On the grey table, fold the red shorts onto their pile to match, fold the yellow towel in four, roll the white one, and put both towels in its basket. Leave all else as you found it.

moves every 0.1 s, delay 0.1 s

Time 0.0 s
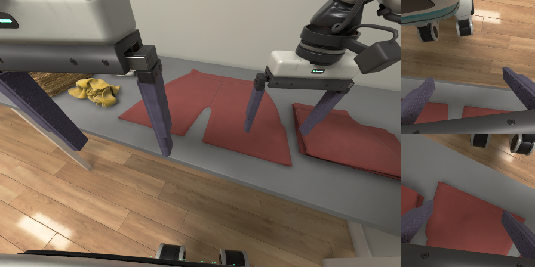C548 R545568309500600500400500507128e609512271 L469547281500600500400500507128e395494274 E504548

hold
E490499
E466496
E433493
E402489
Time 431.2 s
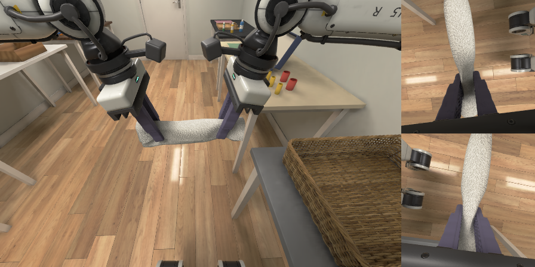C546 R512573317479598505493493600020e596509284 L472573314520598509507507400019e391507275 E500546

B549500500
B540500500
B528500500
B515500500
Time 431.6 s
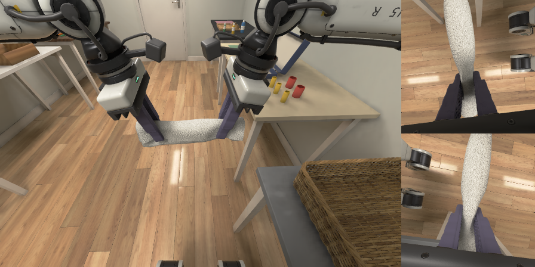C546 R512573317479598505493493600020e595509282 L472573314519598508507507400019e391507273 E500546

B504500499
B499500493
B499500485
B500500476
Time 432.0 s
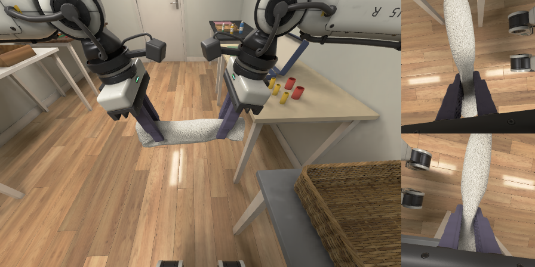C545 R512573317479598506493493600020e595509285 L472573315520598509507507400019e391507275 E500546

L501500501500500500500 B500500468
R501500499 B501500460
B501500453
R501500501 B500500446
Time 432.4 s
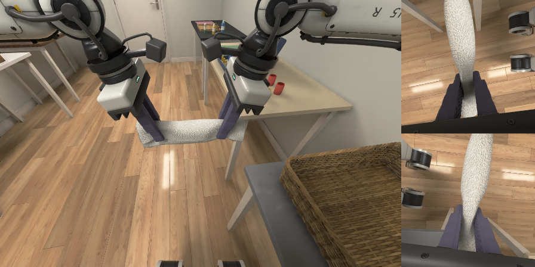C546 R512573317479598505492493599020e594509286 L472573315520598509506508400019e390507273 E500546

B500500440
R501499499500501500500 B500500435
R501500500 L501500500 B500500430
B500500426
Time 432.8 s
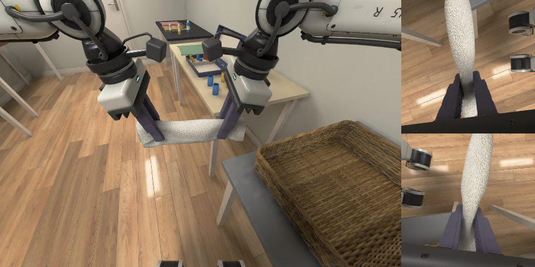C546 R512573317479598505492493599020e594509286 L472573315520598509507507401019e390507272 E500546

B500500424
B500500422
B500500420
B500500420
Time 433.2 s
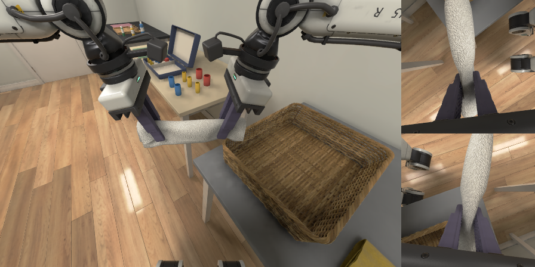C546 R512573317479598505493493599020e594509287 L472573315520598509507507401019e390507272 E500546

B500500421
R500500500500501499500 B500500422
B500500425
R500499500500501500500 B500500428
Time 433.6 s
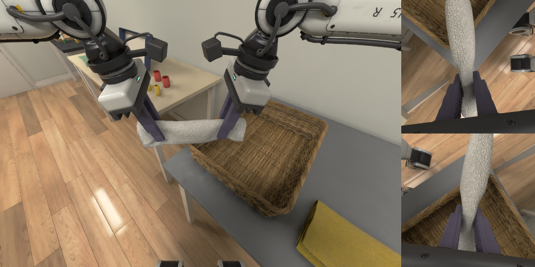C546 R512573317479598505493493599020e593509287 L472573315519598508507507401019e390507272 E500546

B500500432
B500500437
B500500443
L499500500 B500500450
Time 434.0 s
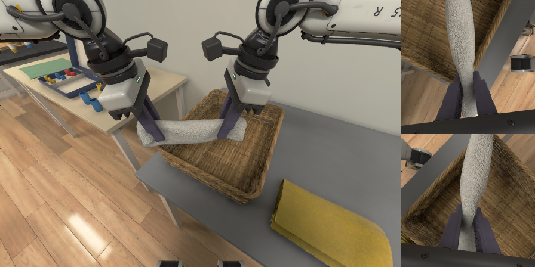C546 R512573317479598505493493600020e594509286 L472573315519598509507507401019e390507273 E500546

B500500457
B500500464
R499500500 B500500471
L499500500 B500500480
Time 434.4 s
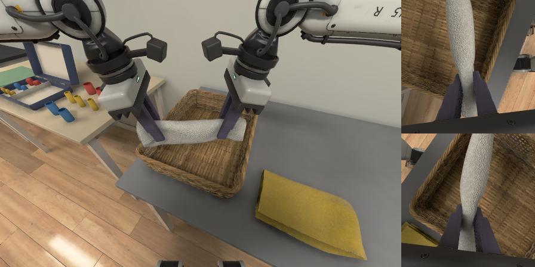C546 R512573317479598505493493599020e595509285 L472573315519598509507507401019e391507274 E500546

B500500488
hold
hold
R501500504501502500500 L501500506501502500497
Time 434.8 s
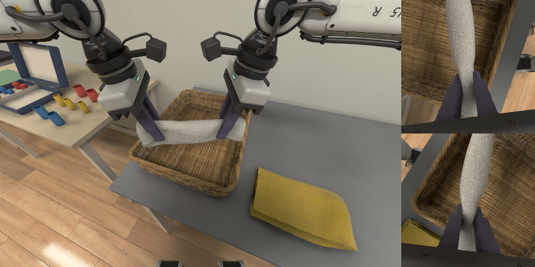C546 R512573317479598505493493600020e595509284 L472573315520598509507507401019e391507275 E500546

R503500509502504500500 L503500514502504500500
R505500514503506500500 L505500520503505500500
R506500518504507500500 L506500525504507500500
R507500522505509500500 L508500531505508499500
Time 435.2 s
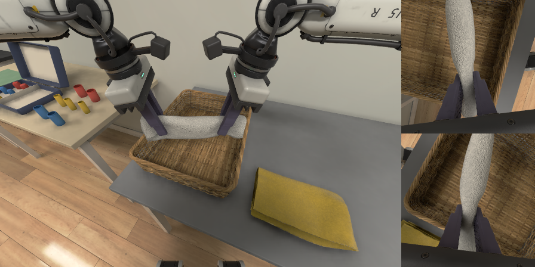C546 R514573321480597510499490599020e596509284 L474573321520597511501511401019e393508278 E500546

R508500525506509500500 L509501535506509499500
R509500526507509500500 L509501537506509500500
R509501526508509500500 L509501537507508499500e515503511
R509501526508508499500 L510501536508508499500
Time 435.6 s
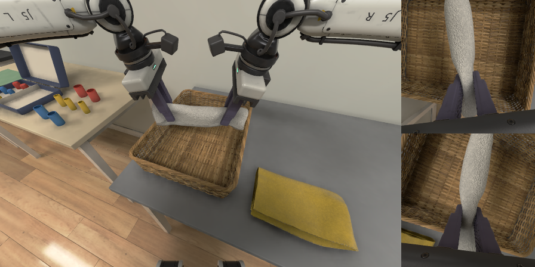C546 R517573332482596521512481597020e596509283 L478573337523596516488519402019e400511283 E500546

R508501526507508499500 L510502536508508499500
R508503526507508499500 L510503537508508498500
R509506526508508498500e496497501 L511505536508507498500
R509506526509508498500 L512506535508507498500
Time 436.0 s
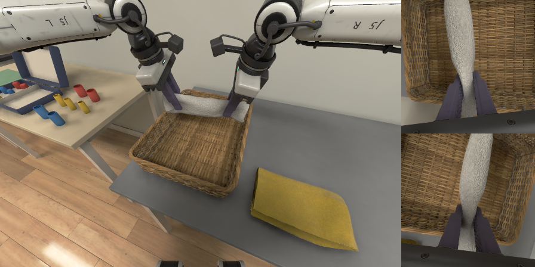C546 R521575344487594533522471593020e595509284 L482575353527593523477529407019e406514288 E500546

R509507526508508498500 L511507535509507498500
R509511526508507498500 L511510535509506497500
R509513526509506497500 L511513534509505497500
R509516525509504497500 L511516531509504497500
